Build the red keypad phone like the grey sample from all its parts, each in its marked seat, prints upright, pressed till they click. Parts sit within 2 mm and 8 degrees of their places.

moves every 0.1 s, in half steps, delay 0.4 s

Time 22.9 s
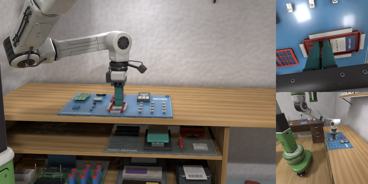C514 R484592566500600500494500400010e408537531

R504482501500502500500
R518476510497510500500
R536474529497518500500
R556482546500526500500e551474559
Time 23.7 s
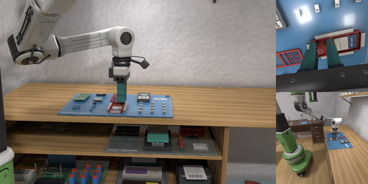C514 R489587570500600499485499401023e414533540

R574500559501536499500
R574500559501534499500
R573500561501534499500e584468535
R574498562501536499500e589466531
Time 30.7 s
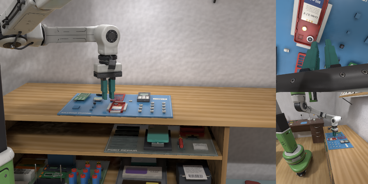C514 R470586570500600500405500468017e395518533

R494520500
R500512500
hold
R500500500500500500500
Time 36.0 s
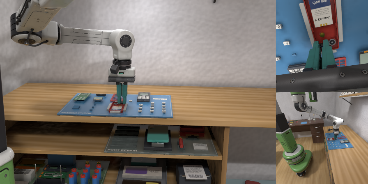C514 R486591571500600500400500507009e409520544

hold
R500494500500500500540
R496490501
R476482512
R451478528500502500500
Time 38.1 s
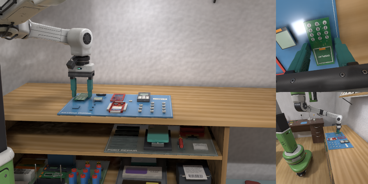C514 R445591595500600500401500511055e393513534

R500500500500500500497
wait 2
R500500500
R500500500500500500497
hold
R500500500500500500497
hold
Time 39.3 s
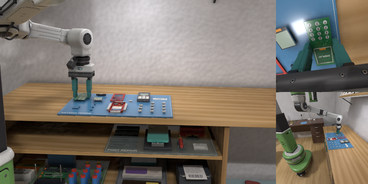C514 R445591595500600500401500511046e393513534

R501486496
R517478483
R536476468
R553480451500498500500e499494501
R563488442e503500503
R569496436500498500500e507508504
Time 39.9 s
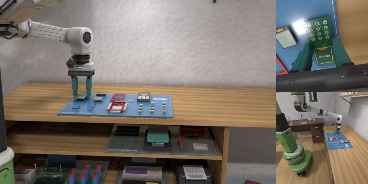C514 R446589594500600500401500511045e393512534

R570500435499498499500e513514507
R570500435499498499500e517518509
R570498435499498499500e520518512
R570500435e527520516
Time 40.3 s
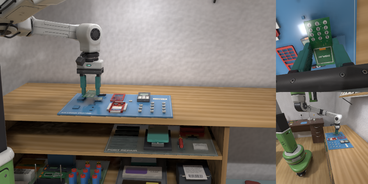C514 R459586582500600500400500510045e393512534

R566502439500498500500e529522516
R556512449e527524513
R539522462499498499500e524524507
R522516479
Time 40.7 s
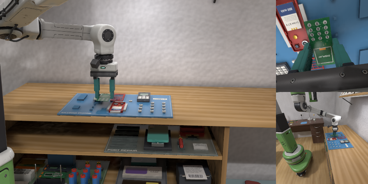C514 R473586569501600500400501508045e398516537

R507504493
hold
hold
R500504500
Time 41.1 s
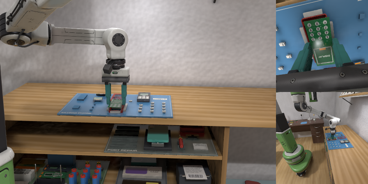C514 R482589560501600499400501507045e402521539

R500508500
R500506500
hold
hold
R500500500501500499505
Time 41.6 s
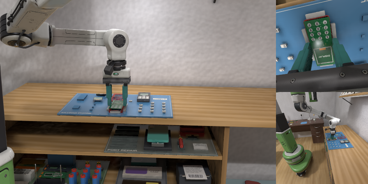C514 R482590560501600499400501507045e403521539

hold
hold
hold
hold
hold
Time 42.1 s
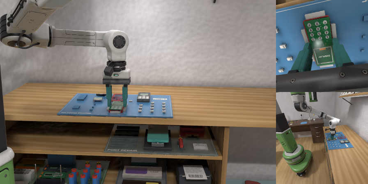C514 R482591560502600500400502507045e402521538

hold
hold
R499494487500500503500
R499490476501502504472
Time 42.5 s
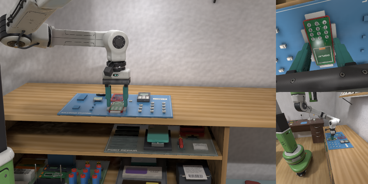C514 R482591560502600500400502507050e402521538

R499492482500502503500
hold
R500498500
hold
hold
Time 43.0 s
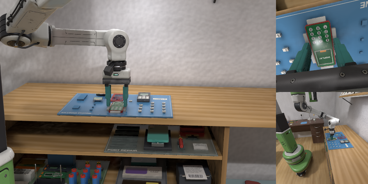C514 R482589557500600500400500508050e402521538

hold
hold
R500502500
R500514500
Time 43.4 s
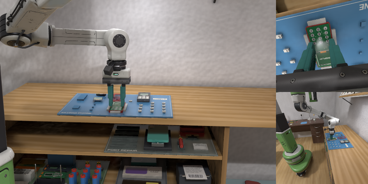C514 R482589557500600500400500508023e402521538

R501524499
R501518499
hold
hold
R501502499500500500523
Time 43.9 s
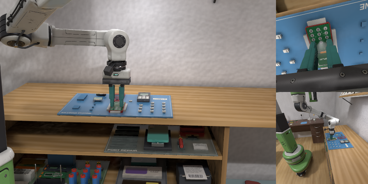C514 R482591557500600500400500508022e402522538

R499488501
R486478520500498500500
R468474542500494500500e482474498
R452484566500492500500e476470495
R444490580500492500500
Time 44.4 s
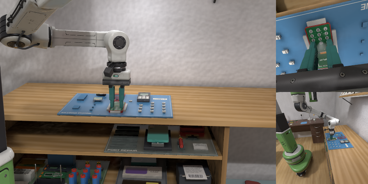C514 R482590557500600500400500508022e402522538

R438496585500492500500
R439500584500492500500
R451508567500492500500
R465518548
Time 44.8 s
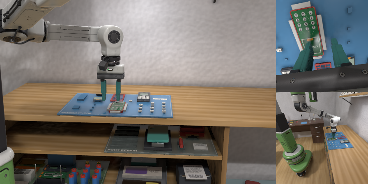C514 R473586570500600500400500503045e398516537

R483522525
R494520508
R500512500
Re499496501
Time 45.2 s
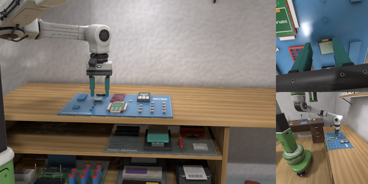C514 R462588584500600499400500498045e397516537

hold
hold
hold
R500500500500498500497
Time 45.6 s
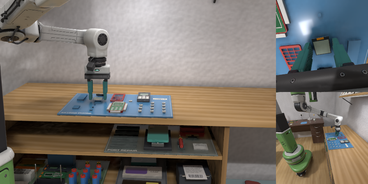C514 R462591586500600500400500498045e397517536

hold
hold
R500498500500500500497
R500498500500500500497
R500500500500500500497
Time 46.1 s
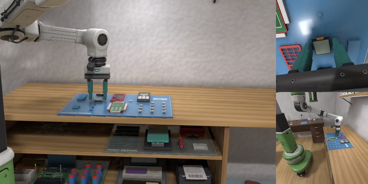C514 R462591586500600500400500497044e397516537

R500500500500500500497
R500500500500500500497
R500498500500500500497
hold
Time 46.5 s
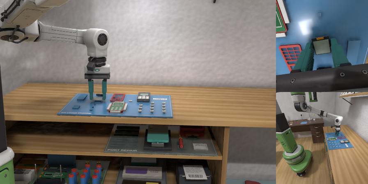C514 R462591586500600500400500497038e397516537

R500500500500500500497
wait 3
R510484490500502500500
R523470478500504500500
R543472461500506500500
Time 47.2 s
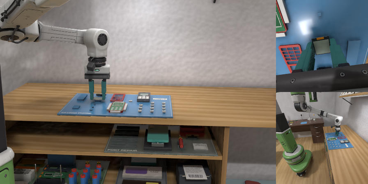C514 R462591586500600500400500497035e397516537

R562486446500508500500e517502514
R570496437500510500500e522506517
R567500440500510500500e527512519
R554510450e527518513
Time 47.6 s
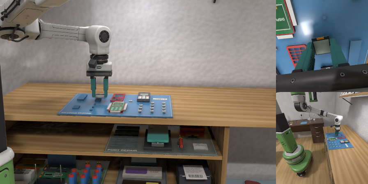C514 R466587581500600500400500499035e398515538

R540516464500504500500e522518509
R522512479e513510504
R509506492499502499500
hold
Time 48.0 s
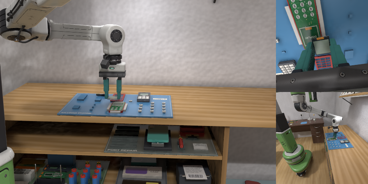C514 R480587569500600500400500506035e403518541

hold
hold
hold
R499502501
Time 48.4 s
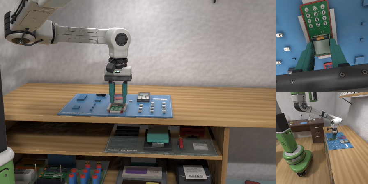C514 R483589567500600500400500507035e405519542

R500506500
R500508500
hold
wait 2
R500500500500500500505
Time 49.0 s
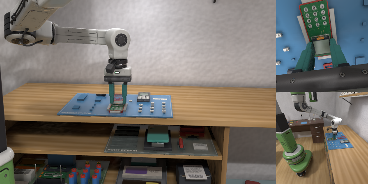C514 R483590567500600500400500507035e405520541

hold
hold
hold
hold
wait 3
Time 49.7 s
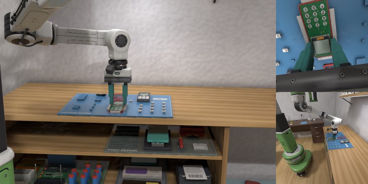C514 R483590567500600500400500507040e405520541

R500492500
R499488499501500501480
R499490499
hold
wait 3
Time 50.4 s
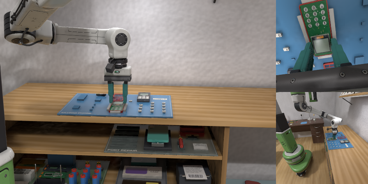C514 R483589567500600500400500507040e405519542

R501502499
R501512499
R500520500
R500514500
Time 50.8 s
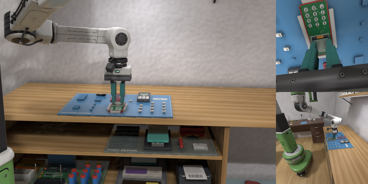C514 R483589567500600500400500507020e405519542

hold
hold
R499500501500500500539
R499488504
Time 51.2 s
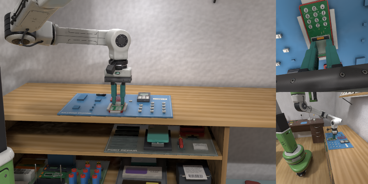C514 R483590567500600500400500507020e405520541

R498480518
R498480535
R496486554
R495492564e514482520
R496496568500498500500
R496498571
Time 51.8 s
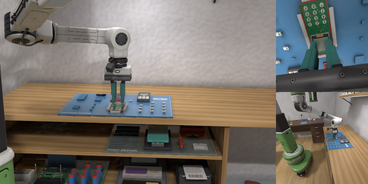C514 R483587569500600500400500507022e405518543

R496500571
R496502568
R498510555
R498520541
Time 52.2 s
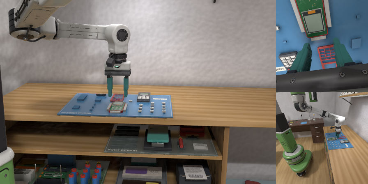C514 R482586583500600499400500506058e409516547

R498528521e513506504
R498528507
R500518500
hold
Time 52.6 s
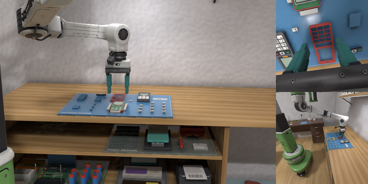C514 R481588596500600499400500506059e414516550

hold
hold
R500500500500498500497
hold
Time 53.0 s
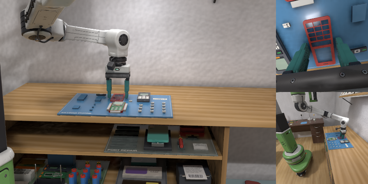C514 R481592598500600500400500506059e416517550

R500500500500500500500
hold
R500498500500500500497
hold
R500498500500500500497
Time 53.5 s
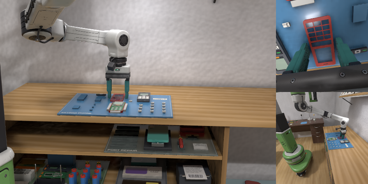C514 R481593598500600500400500506056e416517550

hold
R500500500500500500497
hold
hold
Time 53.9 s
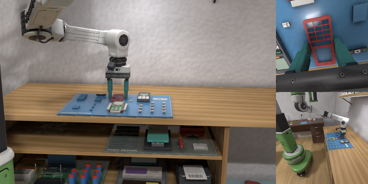C514 R481592598500600500400500506051e416517550

hold
hold
R499500499500500500497
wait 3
R501486499
R501474496
R502470473
R501476443
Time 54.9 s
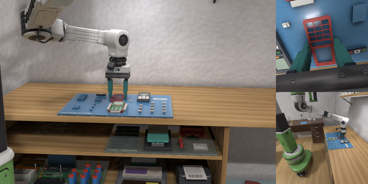C514 R481592598500600500400500506050e415517550

R501484415e464498477
R504492398e462504473
R506496388500502500500e466508471
R504500390e472514471
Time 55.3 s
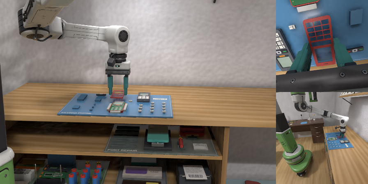C514 R481587592500600500400500506050e412516548

R504508410e481516477
R502516434
R502512465
hold
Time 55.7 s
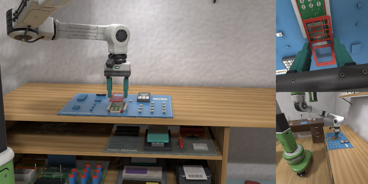C514 R482586569500600501400500506050e404517542

hold
R500500500
hold
R500502500
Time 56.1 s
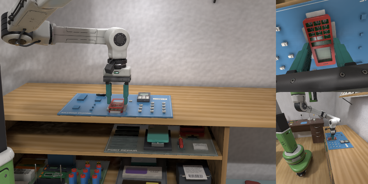C514 R482588561500600500400500506050e403520540

R500508500
R500510500
hold
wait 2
R500498500500500500504
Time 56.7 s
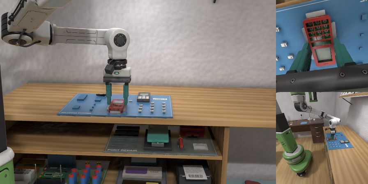C514 R482590561500600500400500506050e403520540

hold
hold
hold
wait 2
R499494499
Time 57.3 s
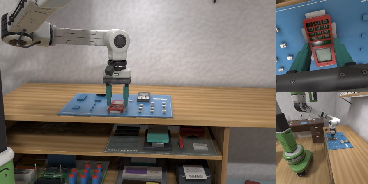C514 R482590561500600500400500506054e403520540

R499488499500502500478
hold
R501496499
hold
hold
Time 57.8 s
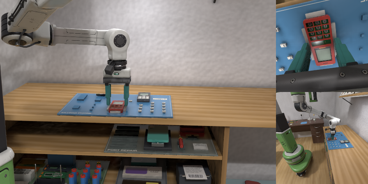C514 R482589561500600500400500507054e403520540

hold
hold
hold
R500502500
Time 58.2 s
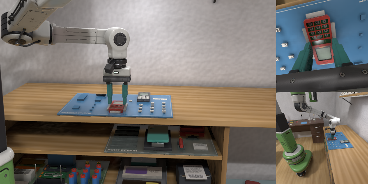C514 R482588560500600500400500507034e403520540

R500514500
R500526500
R500520500
hold
hold
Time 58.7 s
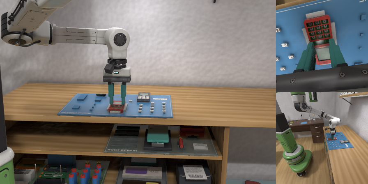C514 R482589560500600500400500507032e403520540

R499504501500500500516
R497490506
R488482525500498500500
R478480549500496500500
R466486574500496500500e493474507
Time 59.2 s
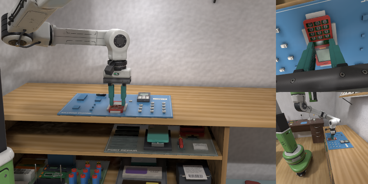C514 R482590560500600500400500507032e403521539

R459494590500496500500e496474510
R455496600500494500500e501480510
R456498601501494499500e507486513
R456500601503494500500
